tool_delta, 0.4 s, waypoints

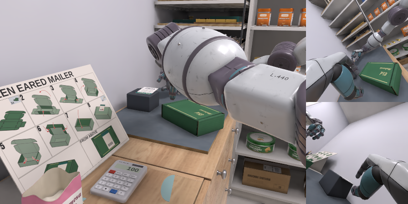R 49 319 1264, -80 47 -38, -42 -88 -21, 16, tips 21 32 153, 23 84 155, 9 54 93. L 71 232 855, 2 94 34, -8 34 -94, 43, tips 22 -23 153, 30 -87 155, 5 -87 155. Base. Camera 422, 0 31 95, 100 -1 0

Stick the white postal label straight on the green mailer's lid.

R512511532500500500497t500502500i500498500m500500500 L500500500500500499491t500494500i500503499m500500500 B501500500
